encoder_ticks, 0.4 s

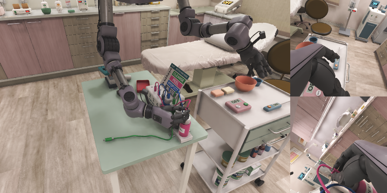R joints 18 15 51 121 -48 -24, 586 -191 159, 29 96 -2, 96 -29 -2, 8, tips 16 33 125, 21 56 125, 5 56 125, -12 43 56, -28 40 51. L joints 34 -11 74 137 79 -60, 695 177 263, 70 -7 -71, 15 -96 25, 96, tips 15 12 123, 26 -105 124, 5 -106 125, -16 -106 122, -40 -102 103. Torso joints 584. Base. Camera 947 -662 623, -67 49 -57, 59 81 0
2250,2218,2634,3422,1497,1770,8,16,33,125,21,56,125,5,56,125,-12,43,56,-28,40,51,2433,1928,2890,3607,2943,1363,96,15,12,123,26,-105,124,5,-106,125,-16,-106,122,-40,-102,103,584,0,0,2048

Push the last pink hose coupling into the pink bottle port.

2254,2216,2626,3422,1496,1765,0,21,71,105,19,36,116,5,38,115,-12,42,56,-28,40,51,2433,1928,2890,3608,2943,1363,96,15,12,123,26,-105,124,5,-106,125,-16,-106,122,-40,-102,103,584,0,0,2048
